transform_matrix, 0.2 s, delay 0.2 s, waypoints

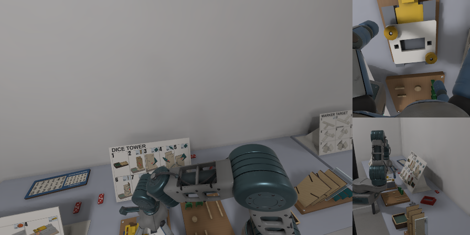R 181 324 120, 0 0 -100, 91 -41 0, 138, tips 0 -79 158, 124 0 138, 0 79 158, -124 0 139. Base. Camera 24 188 777, 78 23 -58, 29 -96 0
matrix: 0.405 0.914 0.003 0.181 0.914 -0.405 0.005 0.324 0.005 0.001 -1.000 0.120; gripper: 0.138; thumb: 0.000 -0.079 0.158; index: 0.124 0.000 0.138; middle: 0.000 0.079 0.158; ring: -0.124 0.000 0.139
base: 0.000 0.000 0.000

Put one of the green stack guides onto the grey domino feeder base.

matrix: 0.300 0.954 0.009 0.249 0.954 -0.300 0.008 0.319 0.010 0.006 -1.000 0.119; gripper: 0.103; thumb: 0.000 -0.060 0.158; middle: 0.000 0.060 0.158
base: 0.000 0.000 0.001
